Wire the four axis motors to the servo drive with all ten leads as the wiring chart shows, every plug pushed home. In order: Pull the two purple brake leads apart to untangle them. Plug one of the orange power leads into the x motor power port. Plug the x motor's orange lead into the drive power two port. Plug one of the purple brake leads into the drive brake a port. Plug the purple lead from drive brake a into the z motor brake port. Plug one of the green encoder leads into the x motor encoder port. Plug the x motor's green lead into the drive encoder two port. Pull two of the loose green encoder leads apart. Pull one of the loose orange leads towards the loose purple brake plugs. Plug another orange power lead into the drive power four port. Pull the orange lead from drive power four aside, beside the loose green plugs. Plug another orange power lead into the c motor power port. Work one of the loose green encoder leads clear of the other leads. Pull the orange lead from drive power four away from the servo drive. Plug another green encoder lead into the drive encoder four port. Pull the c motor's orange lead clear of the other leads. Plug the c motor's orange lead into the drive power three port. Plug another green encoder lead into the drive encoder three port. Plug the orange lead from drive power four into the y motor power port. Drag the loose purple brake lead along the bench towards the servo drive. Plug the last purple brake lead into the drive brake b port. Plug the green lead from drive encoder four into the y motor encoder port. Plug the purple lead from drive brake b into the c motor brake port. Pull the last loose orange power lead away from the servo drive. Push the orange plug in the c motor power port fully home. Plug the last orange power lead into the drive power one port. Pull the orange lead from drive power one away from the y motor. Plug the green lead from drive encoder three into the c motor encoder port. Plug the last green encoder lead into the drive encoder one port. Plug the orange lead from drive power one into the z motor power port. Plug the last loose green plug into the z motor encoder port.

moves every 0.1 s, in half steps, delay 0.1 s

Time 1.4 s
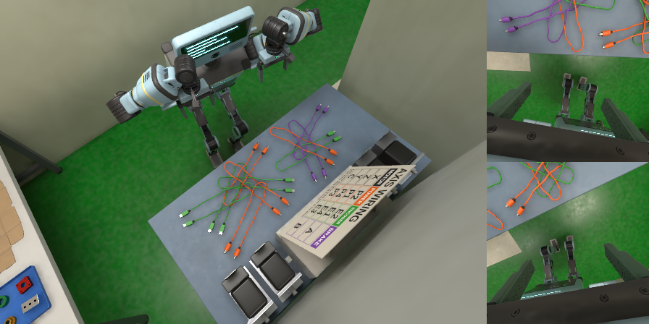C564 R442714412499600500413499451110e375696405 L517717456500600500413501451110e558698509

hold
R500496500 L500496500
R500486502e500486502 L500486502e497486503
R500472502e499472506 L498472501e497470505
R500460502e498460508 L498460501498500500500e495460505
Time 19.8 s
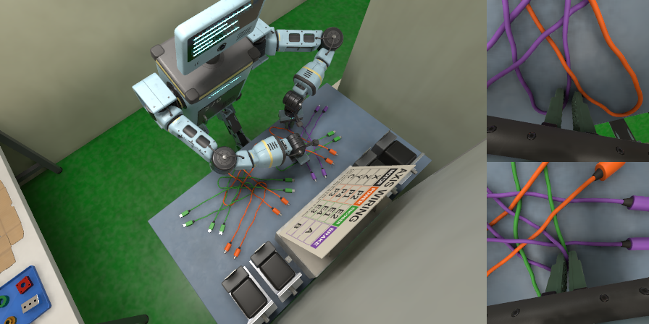C564 R550798396522597513551500414006e465733365 L539799443500600500401500485008e582717502

hold
hold
hold
hold
R500496500503500497500
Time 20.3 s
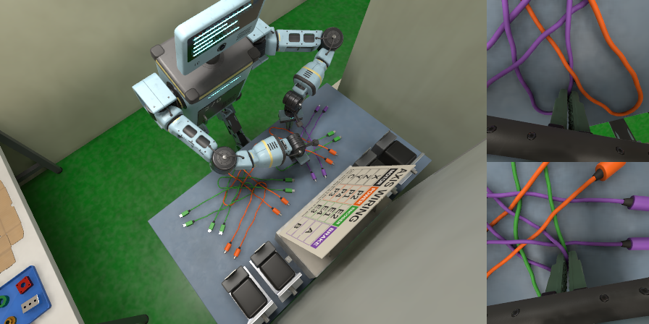C564 R550798396522597513551500414006e465733365 L539799443500600500401500485004e582717502

R500490500504500493500
R500482498507500487500
R501474496511500482500
R499470496514500479500 L501500504
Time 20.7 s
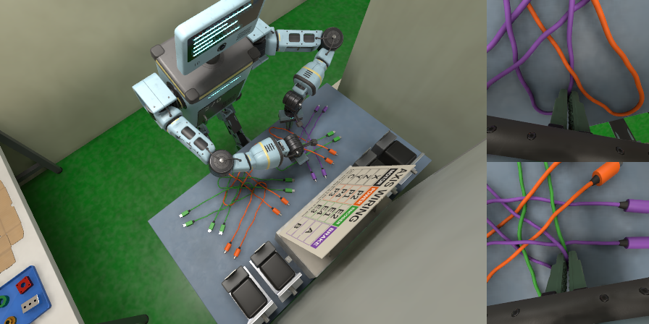C564 R550795395529594517551500414006e462734362 L539799443500600500401500485004e582717502

R499468496514498477500 L501496511502500500500
R499468496514500477500 L505488522504504501500
R499472498511500480500 L509482531506508499500
R499478498508500485500 L515482541510512500500e499480531
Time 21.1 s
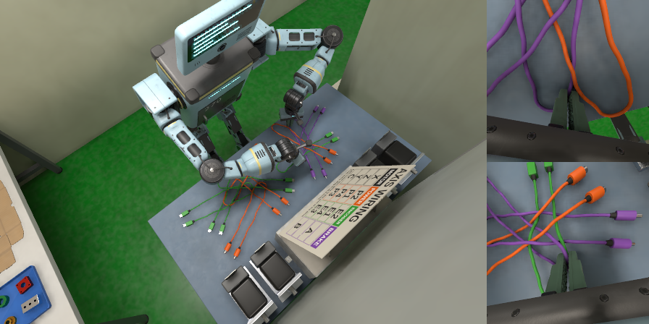C564 R550788395546585526551499414005e452737353 L540797448500600502401500488004e582716506

R499486498507500489500 L518484546512516501500
R500492500 L520486546512518501500
L522490546512518501500
L524496543510520500500
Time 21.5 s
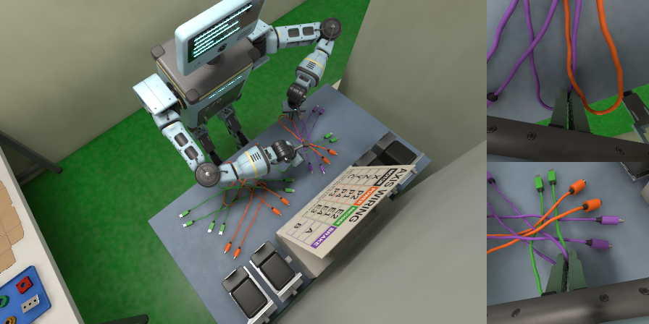C564 R549786394550582529551500414005e449738352 L544794456500600510400500499004e581713512

L527502542508522500500
L529508540504522499500
L532514539500522498500
L530516536500524498500
